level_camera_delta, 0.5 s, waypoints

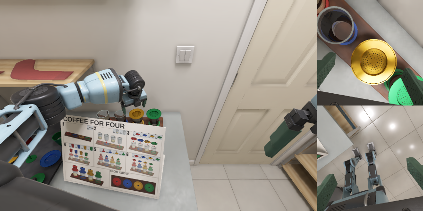R 255 206 102, 0 100 0, 92 0 -39, 110. L -135 472 537, -16 96 25, 86 0 52, 104. Base. Head 15 40. Camera 620, 0 64 77, 100 0 0

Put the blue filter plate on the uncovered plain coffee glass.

R500500500 L389377409499494499500 B500500500 E499500
